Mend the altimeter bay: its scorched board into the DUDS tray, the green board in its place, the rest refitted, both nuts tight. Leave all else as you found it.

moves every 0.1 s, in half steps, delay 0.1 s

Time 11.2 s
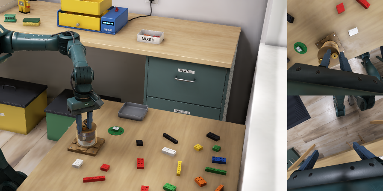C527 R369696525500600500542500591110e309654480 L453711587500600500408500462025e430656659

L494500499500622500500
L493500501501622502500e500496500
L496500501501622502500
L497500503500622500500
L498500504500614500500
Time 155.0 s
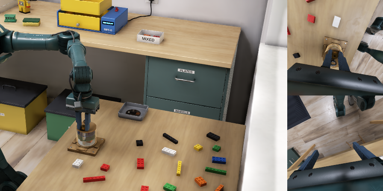C527 R369696525500600500542500591110e309654480 L452711587500600500412500547021e430656660

L497500503500614500500
L497502503500574500500
L498500501500520500510
L502500499501456502504
L503500497500406500500
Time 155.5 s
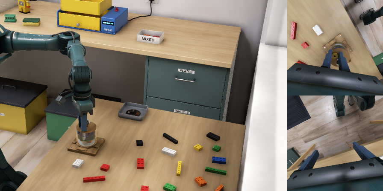C527 R369696525500600500542500591110e309654480 L451711588500600500454500589028e430656660

L503502497500382500500e499492498
L503502497500378500500
L503498497500378500500
L504498499499378498500
L506500501499378498500
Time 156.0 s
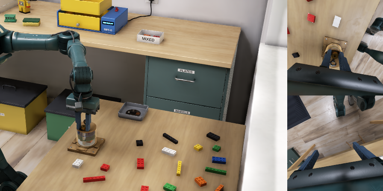C527 R369696524500600500542500591110e309654480 L452711587500600500400500503025e430655659

L504500502500386500500
L503500500500428500500
L500500500500480500476
L499500498500544500500
L497500500500594500500
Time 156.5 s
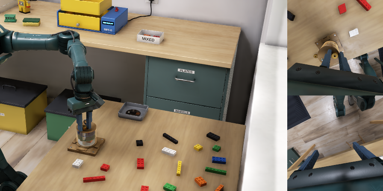C527 R369696525500600500542500591110e309654480 L453711587500600500416500446022e430655659

L494500499500618500500
L496500501500622500500
L496502501501622502500
L497502503501622502500e500498500
L495502504500622500500
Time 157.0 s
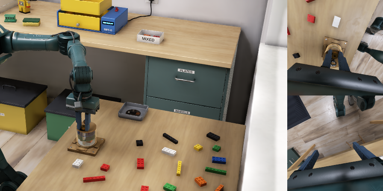C527 R369696525500600500542500591110e309654480 L452711587500600500412500547021e430656660

L497502505500614500500
L500502503501574502500
hold
L500502500502504499500
hold
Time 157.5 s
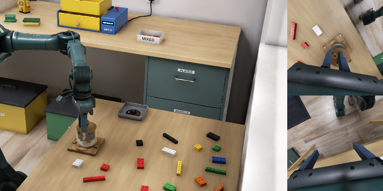C527 R369696525500600500542500591110e309653480 L451711588500600500459500591021e430656660

L500500500500500500500
L500500500500492500510
L502500499500450500504
L503500497500406500500
L503500497500384500500
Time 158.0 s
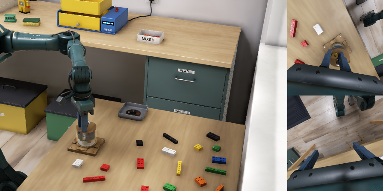C527 R369696525500600500542500591110e309653480 L452711588500600500439500579025e430656660

L503500497500380500500
L503500497500378500500e499492498
L504500499500376500500
L506498501499378498500
L504500502499386498500
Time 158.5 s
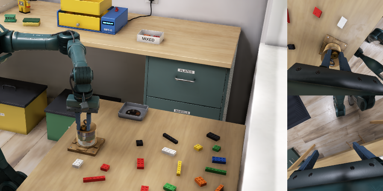C527 R369696524500600500542500591110e309653480 L453711587500600500402500481025e430655659

L503500500500428500500
L500500500500480500475
L499500498500544500500
L497500500500594500500
L497500500500618500500
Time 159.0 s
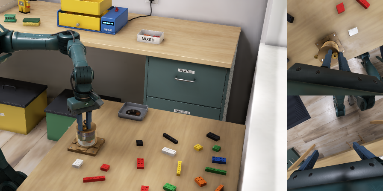C527 R369696525500600500542500591110e309653480 L453711587500600500408500461021e430655659

L496500501500622500500
L496500501500622500500
L496500501500622500500
L497500503500622500500
L498500504501614502500
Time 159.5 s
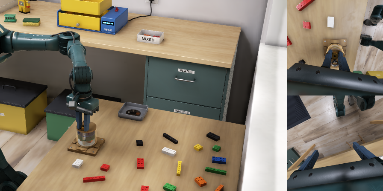C527 R369696525500600500542500591110e309653480 L452711588500600499424500565021e430656660

L498500504500574500500
L498500501500520500510
L502500499502456499504e499490498
L502500496500406500500
L503500497500382500500
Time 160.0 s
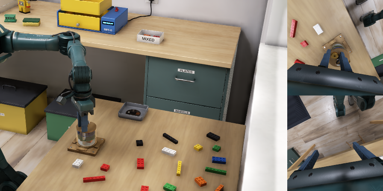C527 R369696525500600500542500591110e309654480 L452711588500600500439500579026e430655660

L503500497500378500500
L504500499500378500500
L504500499500378500500
L504500499500378500500
L504500499499386498500
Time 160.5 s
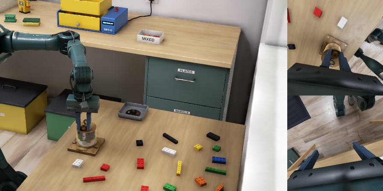C527 R369696525500600500542500591110e309653480 L453711587500600500405500470025e430655659

L503500500499428498500
L501500502500480500476
L497500500500544500500e500494500
L496500498500594500500
L494500499500618500500
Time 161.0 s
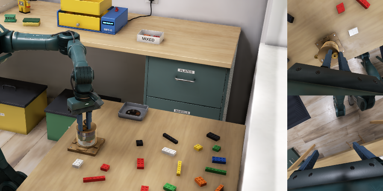C527 R369696525500600500542500591110e309653480 L453711587500600500408500461021e430655660

L496500501501622502500
L496500501501622502500
L497500503500622500500
L495500504500622500500
L498500504501614502500
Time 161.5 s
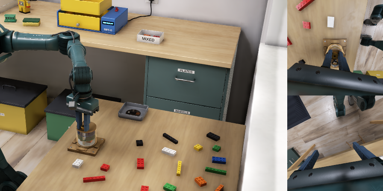C527 R369696525500600500542500591110e309653480 L452711588500600499424500565021e430656660

L500500503501574502500
L498500501500520500510
L500500500500456500505
L503500497500406500500
L505500496500382500500e499492496
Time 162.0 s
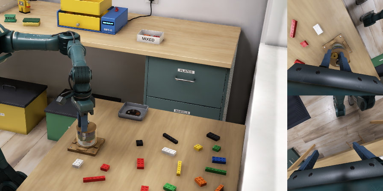C527 R369696525500600500542500591110e309653480 L452711588500600500431500572026e430656660

L503500497500378500500
L503500497500378500500
L504500499500378500500
L506500501502378499500
L504500502502386499500
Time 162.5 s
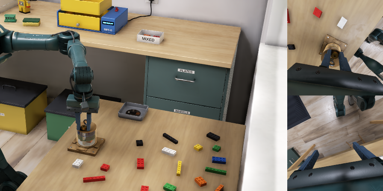C527 R369696525500600500542500591110e309654480 L453711588500600500405500470026e430655659

L503500500499428498500
L500500500499480498475
L497500500500544500500
L496500498501594502500
L496500498501618502500
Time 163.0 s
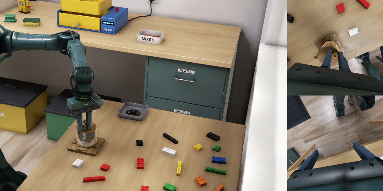C527 R369696524500600500542500591110e309654480 L453711587500600500408500462021e430656659

L496500501500622500500
L496500501500622500500
L497500503501622502500e500496503
L497500503501622502500
L495500504501614502500
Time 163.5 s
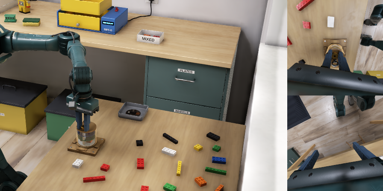C527 R369696525500600500542500591110e309653480 L452711588500600500424500565021e430656660

L497500503500574500500
L498500501500520500510
L502500499501456502504
L503500497501406502500
L503500497500382500500
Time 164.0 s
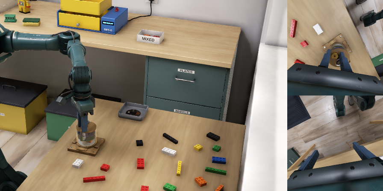C527 R369696525500600500542500591110e309653480 L452711588500600500439500579026e430656660

L503500497499378498500
L503500497499378498500e501492494
L504500499500378500500
L506500501500378500500
L504500502499386498500
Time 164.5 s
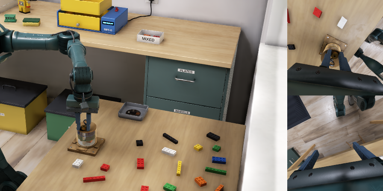C527 R369696525500600500542500591110e309653480 L453711587500600500402500481025e430655659

L503500500499426498500
L501500502500480500475
L500500500500544500500
L496500498500594500500
L494500499500618500500
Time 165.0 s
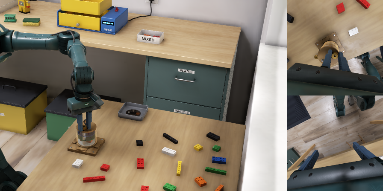C527 R369696524500600500542500591110e309653480 L453711587500600500408500461021e430655660

L496500501501622502500
L496500501501622502500
L496500501500622500500
L495500504500624500500
L498500504501614502500
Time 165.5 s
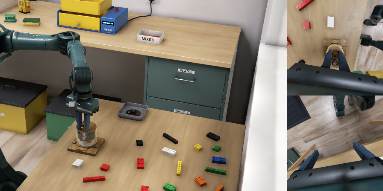C527 R369696525500600500542500591110e309653480 L452711588500600499424500565021e430656660

L500500503501572502500
L498500501500528500500
hold
L500500500
L500500500501492502510
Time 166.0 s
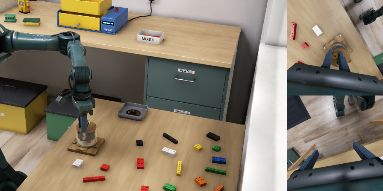C527 R369696525500600500542500591110e309653480 L451711588500600499459501591021e430657661

L502500499502450499504
L503498497502406499500e499488493
L505498496500384500500
L503498497500378500500
L503500497499378498500
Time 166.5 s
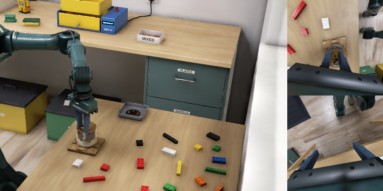C527 R369696524500600500542500591110e309654480 L452711588500600500411500546025e430655660

L504500499499378498500
L506500501499378498500
L504500502500386500500
L503500500500426500500
L500500500500480500475
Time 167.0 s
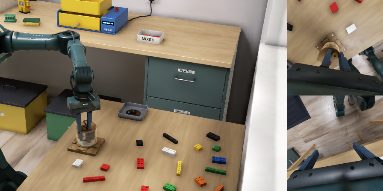C527 R369696525500600500542500591110e309654480 L453711588500600500416500446025e430655659

L497500500500544500500
L497500500500594500500
L496500498500618500500
L494500499500622500500
L496500501501622502500
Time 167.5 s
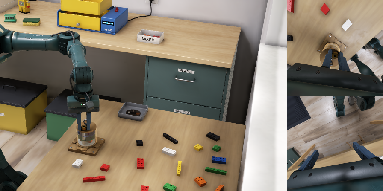C527 R369696525500600500542500591110e309654480 L452711587500600500400500504021e430656660

L496500501501622502500e500496500
L497500503501624502500
L497500505500616500500
L498500504500572500500
L500500500500520500510
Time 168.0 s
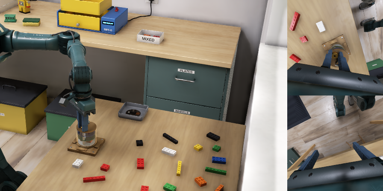C527 R369696525500600500542500591110e309653480 L451711588500600499455501589021e430656661

L502500499501456502505
L503500497500406500500
L503500497500382500500
L503500497500378500500
L503500497500378500500
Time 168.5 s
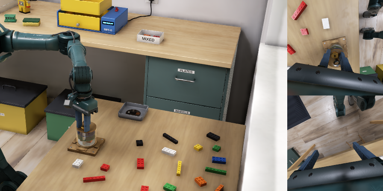C527 R369696525500600500542500591110e309653480 L452711588500600500411500546031e430656660

L504500499500378500500e499492498
L506500501500378500500
L504500502502386499500
L501498502502426499500
L500500500500480500475
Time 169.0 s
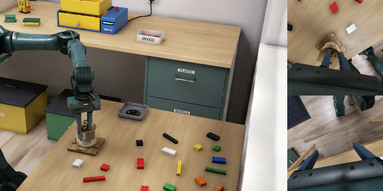C527 R369696525500600500542500591110e309654480 L453711588500600500416500446026e429655659

L499500498500544500500
L496502498500594500500
L496502498500618500500
L494502499498622501500
L496502501500622503500
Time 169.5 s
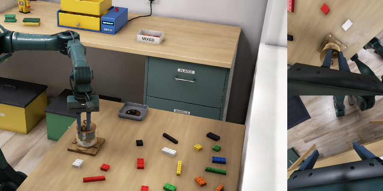C527 R369696525500600500542500591110e309654480 L452711587500600500401500515021e430656660

L496502501501622502500
L497502503501622502500
L497502503501616502500e500496503
L498502504500574500500
L498502501500520500510
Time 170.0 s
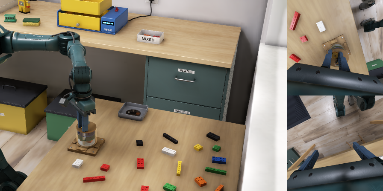C527 R369696525500600500542500591110e309654480 L452711588500600500455500589021e430656661

L502502499501454502504
L502502496501406502500
L503502497500382500500
L503500497499376498500
L504498499499376498500
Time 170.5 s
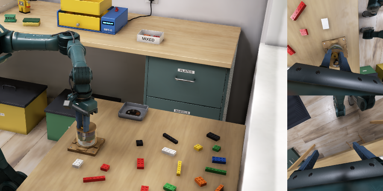C527 R369696524500600500542500591110e309654480 L452712587500600500411500546025e430656660

L504498499500378500500
L506500501500378500500
L506500501500386500500e498490501
L503500500499426498500
L500498500500480500475
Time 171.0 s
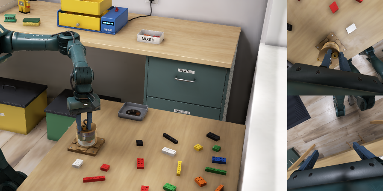C527 R369696525500600500542500591110e309654480 L453711588500600500416500445025e429654659

L497500500500544500500
L497502500500594500500
L494502499500618500500
L496502501501622502500
L496502501501622502500
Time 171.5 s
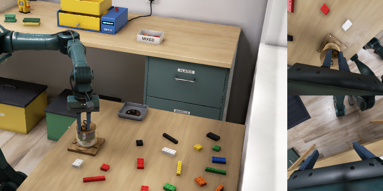C527 R369696525500600500542500591110e309654480 L452711587500600500401500516021e430655660

L497502503500622500500
L497502503500624500500
L498502504500616500500
L500502503500574500500
hold
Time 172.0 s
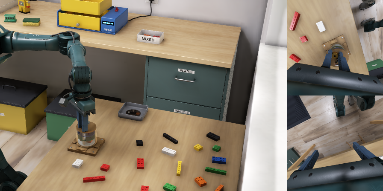C527 R369696525500600500542500591110e309654480 L451711588500600499454501589021e430656661

L500502500501506502500
hold
hold
L500502500500500500510
L500502500500500500505
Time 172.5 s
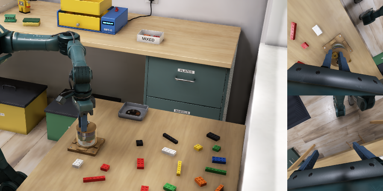C527 R369696525500600500542500591110e309654480 L452711588500600500459500591021e430656661

hold
hold
L500500500500494500500
L502498499500458500500
L503498500500420500500
